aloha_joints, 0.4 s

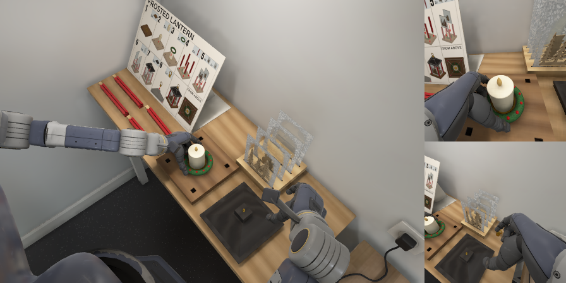R joints 82 31 -67 112 54 -81 11, 449 -242 233, -1 43 -90, 100 3 1, 44, tips 15 6 124, 15 87 126, 6 44 74, -10 40 66, -22 39 60. L joints 63 33 -113 91 -3 -44 91, 477 72 42, 13 -43 -89, -96 -29 -1, 63, tips 15 6 124, 15 -99 125, 6 -45 63, -11 -43 56, -22 -42 51. Torso joints 690. Base. Camera 138 -306 900, 42 36 -83, 67 -74 1
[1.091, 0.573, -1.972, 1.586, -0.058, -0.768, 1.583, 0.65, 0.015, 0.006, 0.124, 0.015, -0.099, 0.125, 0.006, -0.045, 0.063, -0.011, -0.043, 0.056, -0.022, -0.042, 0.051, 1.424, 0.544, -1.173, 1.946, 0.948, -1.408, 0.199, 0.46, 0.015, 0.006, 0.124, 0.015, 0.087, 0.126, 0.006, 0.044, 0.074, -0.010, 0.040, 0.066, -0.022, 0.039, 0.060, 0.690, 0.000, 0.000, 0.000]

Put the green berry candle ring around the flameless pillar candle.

[1.101, 0.575, -1.979, 1.592, -0.060, -0.767, 1.583, 0.50, 0.015, 0.003, 0.125, 0.015, -0.097, 0.126, 0.006, -0.045, 0.062, -0.011, -0.043, 0.056, -0.021, -0.041, 0.051, 1.424, 0.545, -1.173, 1.946, 0.948, -1.408, 0.200, 0.34, 0.015, 0.016, 0.124, 0.015, 0.077, 0.126, 0.006, 0.043, 0.074, -0.010, 0.040, 0.066, -0.021, 0.039, 0.060, 0.690, 0.000, 0.000, 0.000]
